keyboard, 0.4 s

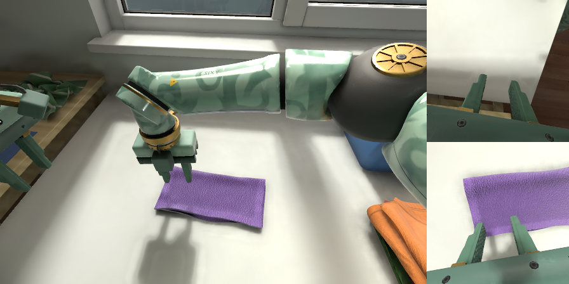R -80 388 268, 9 100 -2, 99 -9 -5, 39. L -298 279 200, 0 100 -1, -17 -1 -98, 36. Base. Head 6 46. Camera 462, 0 72 70, 100 0 0

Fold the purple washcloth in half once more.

R> a19 f14 w8 e6 L> a18 r16 s1
